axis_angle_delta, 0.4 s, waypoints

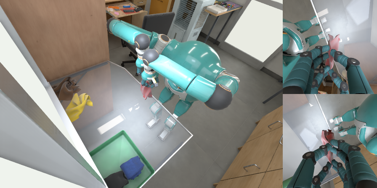R 330 -137 1006, -20 8 -98, -88 42 21, 0, tips 0 -3 145, 12 9 146, -12 7 148. L 359 -67 999, -26 -5 -96, 87 -44 -22, 0, tips 0 8 146, 12 -9 146, -12 -7 147. Base. Camera 814 228 1574, -50 -38 -78, -71 69 12

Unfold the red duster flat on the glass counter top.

right position: -2.3 -0.1 -0.2; rotation: 0.28 0.28 0.92 15.3; thumb: 0.0 2.4 -1.5; index: 0.0 -1.7 -0.8; middle: 0.0 -2.2 -1.2
left position: -4.2 0.7 0.2; rotation: 0.31 0.25 0.92 15.9; thumb: 0.0 -2.6 -1.5; index: 0.0 1.7 -0.8; middle: 0.0 1.9 -1.0
base: 0.0 0.0 0.0
